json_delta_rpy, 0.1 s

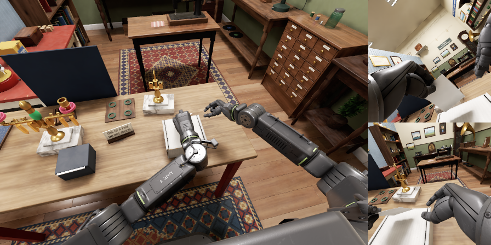R 573 -209 161, 22 73 -64, 96 -29 0, 8, tips 12 25 105, 13 53 105, 6 37 62, -8 34 55, -18 33 50. L 548 -105 189, 79 0 -62, -61 -13 -78, 0, tips 13 -34 103, 20 -42 105, 5 -41 105, -9 -36 47, -18 -36 43. Base. Head -12 51. Camera 128 -19 683, 61 -13 -78, -21 -98 0

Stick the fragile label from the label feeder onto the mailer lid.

{}
